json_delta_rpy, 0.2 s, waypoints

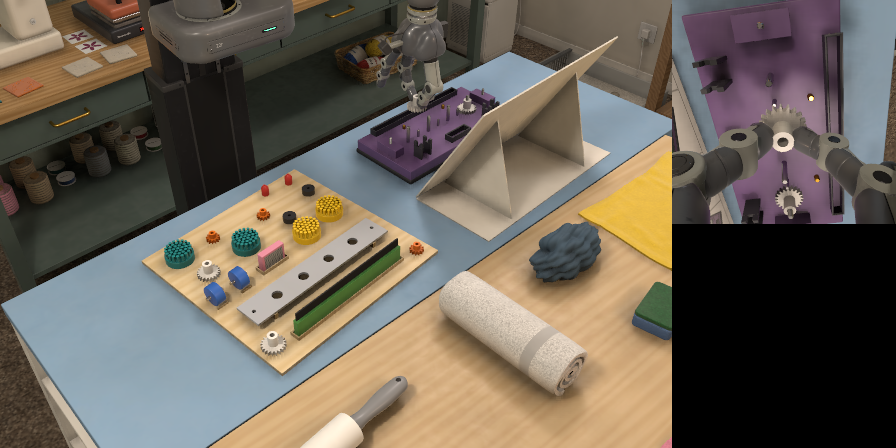R 472 274 996, -2 -1 -100, -100 6 2, 12, tips 0 -20 175, 30 96 176, 0 16 177, -30 95 176. Base. Camera 1562 -632 1808, -65 41 -64, 56 83 -4

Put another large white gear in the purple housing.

{"arm": {"position": {"x": 1.2, "y": 51.3, "z": 4.8}, "rotation": {"roll": 0.6, "pitch": -0.3, "yaw": 1.5}, "grip": 0.00, "thumb": {"thumb_x": 0.0, "thumb_y": 6.6, "thumb_z": -2.4}, "index": {"index_x": 0.0, "index_y": -0.4, "index_z": 0.2}, "middle": {"middle_x": 0.0, "middle_y": -9.7, "middle_z": -3.4}, "ring": {"ring_x": 0.0, "ring_y": -0.1, "ring_z": 0.1}}, "base": {"forward": 0.1, "left": 0.0, "turn_left": 0.0}}
